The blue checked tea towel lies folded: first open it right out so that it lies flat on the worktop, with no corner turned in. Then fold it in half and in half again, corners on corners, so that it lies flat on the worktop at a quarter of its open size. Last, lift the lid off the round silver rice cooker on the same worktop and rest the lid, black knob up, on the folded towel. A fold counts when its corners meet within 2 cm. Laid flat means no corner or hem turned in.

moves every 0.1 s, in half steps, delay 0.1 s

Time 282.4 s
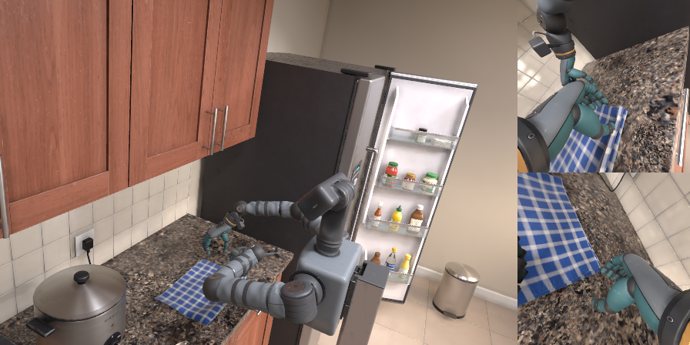C520 R483731612508600502403508479057t515511624i521583625m504583625r487583622l473585609e564666600 L514728581492597522532524408042t515482625i521425625m504425625r487424622l473422609e494684487

hold
L500500496
R502500494 L503502499
R502508494 L504512506
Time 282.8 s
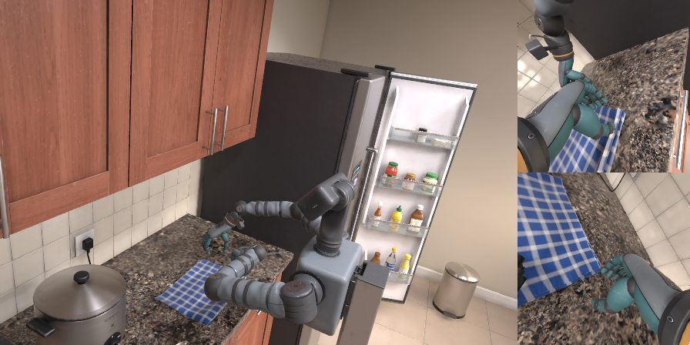C520 R483731611508600502403508479057t515511624i521583625m504583625r487583622l473585609e564666600 L514728581492597523532524409042t515482625i521425625m504425625r487424622l473422609e494684487

R503516493 L506520511
R501518492 L505524513e518524510
R499518491 L504524512e521532507
R499516491 L501520507e516524504
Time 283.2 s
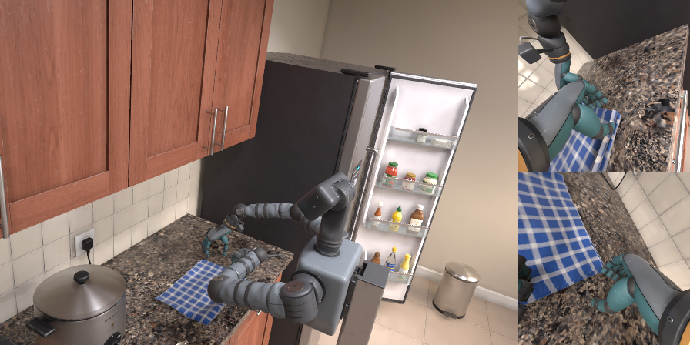C520 R483735611508600502403508479057t515511624i521583625m504583625r487583622l473585609e564667600 L515732584492597522532524408042t515482625i521425625m504425625r487424622l473422609e496687489

R501512492 L500516500
R502510494 L498516499
R504508495 L500516500
R504508495e488502497 L500514500
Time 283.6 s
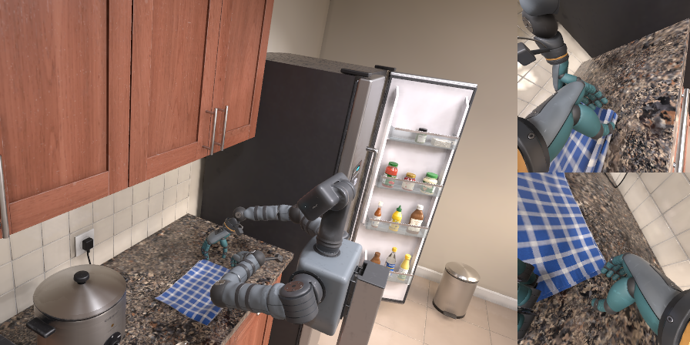C520 R483738610508600502403508479057t515511624i521583625m504583625r487583622l473585609e563669600 L514736585492597523532524408042t515482625i521425625m504425625r487424622l473422609e498691489

R504508495 L498512499
L499508497
R503506497
hold
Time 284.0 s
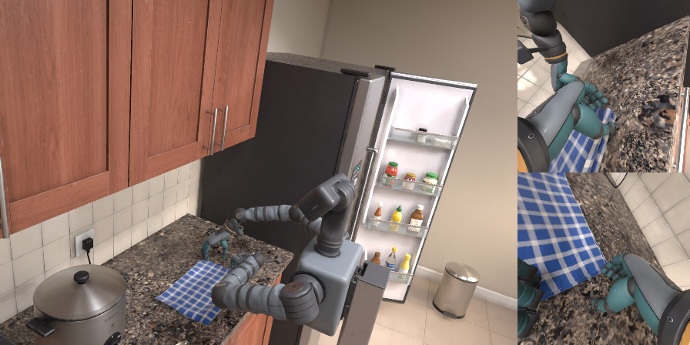C520 R483739610507600502403507479057t515511624i521583625m504583625r487583622l473585609e563669600 L514738585492597523532524408041t515481625i521425625m504425625r487424622l473422609e499692489

Lt500501500
hold
R501506498
R496506498
R496506498i500502501 Lt500501500
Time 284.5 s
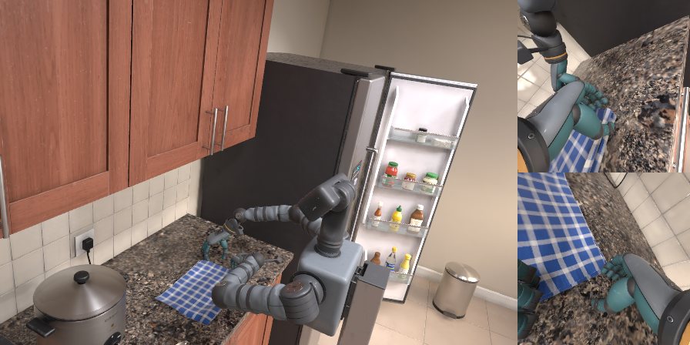C520 R482739610507600501403507479056t515511624i521581625m504583625r487583622l473585609e562669599 L514738585492597522532524408041t515481624i521425625m504425625r487424622l473422609e499692490

R496506498502500496500
R496506500i500504501
R496506500i499505500
R496506500i499506500
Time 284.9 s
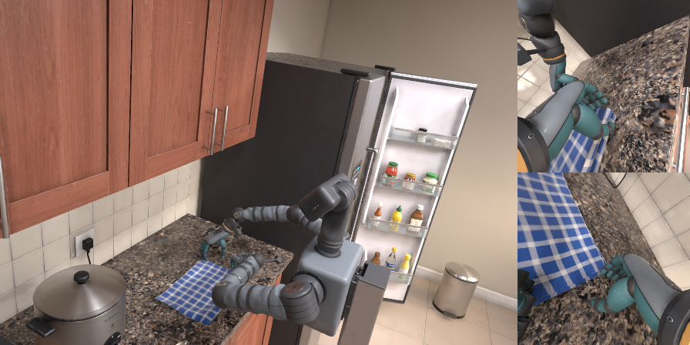C520 R480739610507600501403508479056t515511624i521580626m504583625r487583622l473585609e560670598 L514738585492597523532524408041t515481624i521425625m504425625r487424622l473422609e499692490

R496506500i499507500
R498506499
Ri500507500
hold
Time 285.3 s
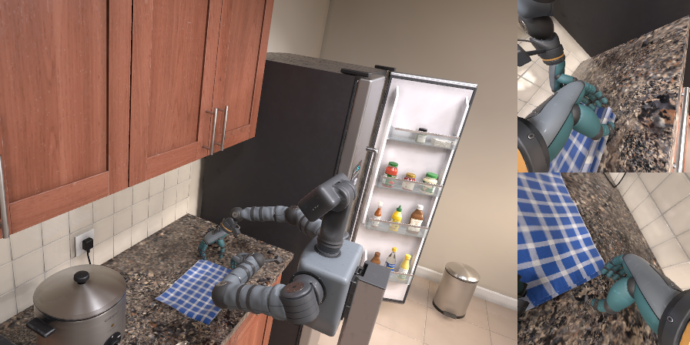C520 R479739611507600502403508479057t515511624i521582625m504583625r487583622l473585609e558670597 L514738585492597523532524408041t515481624i521425625m504425625r487424622l473422609e499692490

hold
R503496497i500506500
R501486498
R497476503499504502500
R492470508500510506500i500498500 Lt501501501
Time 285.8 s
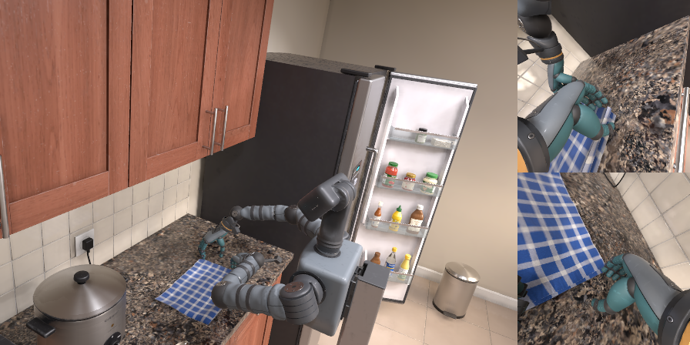C520 R479736611508600501402508480060t515511624i521588625m504583625r487583622l473585609e559669598 L514738585492597522532524408042t515482624i521425625m504425625r487424622l473422609e499692490

R484466517500518511500i500496500
R480466522499522513500i500496500
R486478514499514508500i500497500
hold
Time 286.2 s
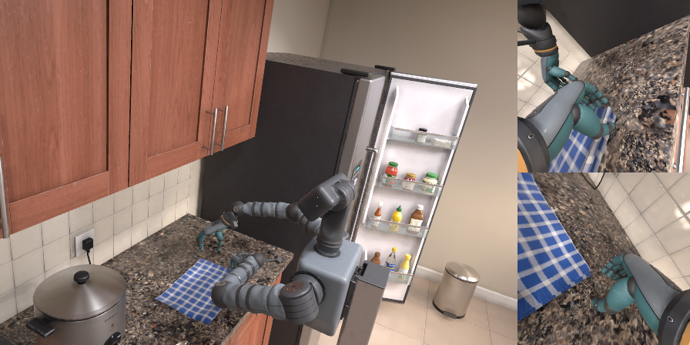C520 R475731615501600500400501492058t515511624i521584625m504583625r487583622l473585609e559667598 L514738585492597522532524408041t515481625i521425625m504425625r487424622l473422609e499692490

R502498496
hold
R504500495 L500504496t500501500
R506504492501496498500 L502490496
R510510487502490494500 L502476496
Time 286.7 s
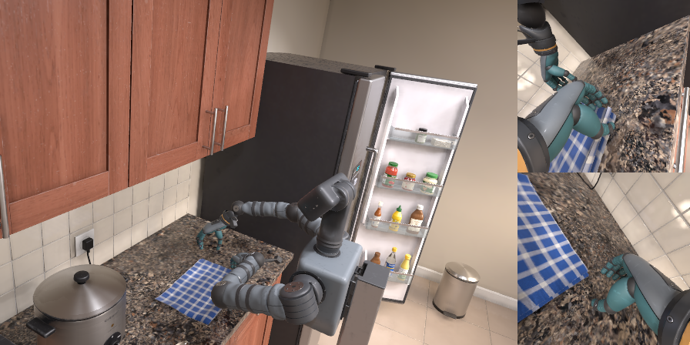C520 R475730615500600500400500492057t515511624i521583625m504583625r487583622l473585609e560667598 L514738585492597522532524408041t515481625i521425625m504425625r487424622l473422609e499692490

R513512484502488494500 L504464495
R514512482500488494500 L502464494
R513510484501490492500 L489474500t500499500
R512510486501490492500 L474488504
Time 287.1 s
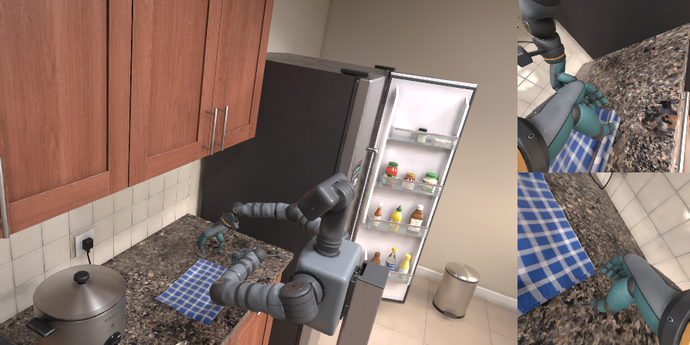C520 R477733613505600501402505483057t515511624i521583625m504583625r487583622l473585609e559668598 L514731585492597523532524408042t515482625i521425625m504425625r487424622l473422609e497689490

R509510489502492496500 L463494506
R506510490501496498500 L461498505e494486500
R505508493 L465502505e496488500
R504508495 L471504503e499494502
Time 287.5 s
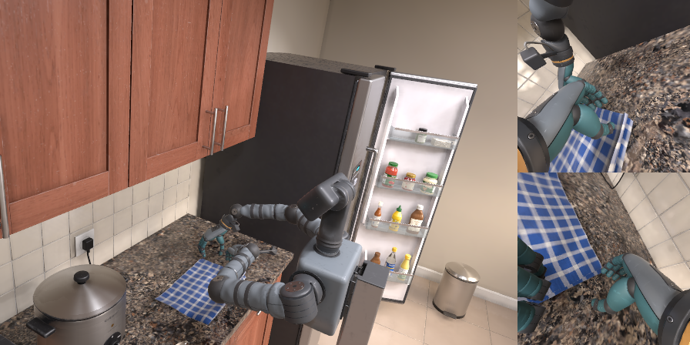C520 R479736611508600502403508479057t515511624i521583625m504583625r487583622l473585609e559669598 L507730587492597522532524408041t515481625i521425625m504425625r487424622l473422609e496687489

R503506497 L485512500e503502503
R502506496 L496518498
R502506494 L503522497
R502506494 L502520496
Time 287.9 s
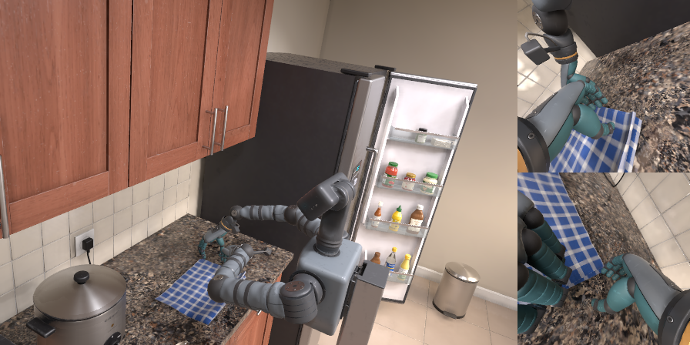C520 R479738611508600502403509479057t515511624i521583625m504583625r487583622l473585609e558670597 L503734588492597523532524408041t515481625i521425625m504425625r487424622l473422609e497688489

R502506496 L502520496
R502506496 L502520496
R504506495 L501512498
hold
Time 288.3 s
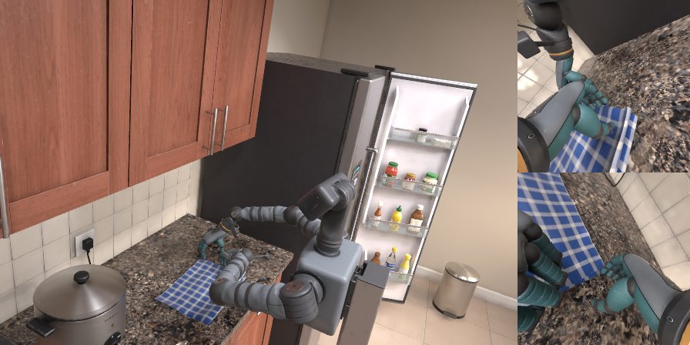C520 R478739611508600502403508479057t515511624i521582625m504583625r487583622l473585609e558671597 L503737588492597523532524408041t515481625i521425625m504425625r487424622l473422609e498689489

R503506497i501502500 Lt500501500
hold
L502504496
R504506495 L504504495t501501500
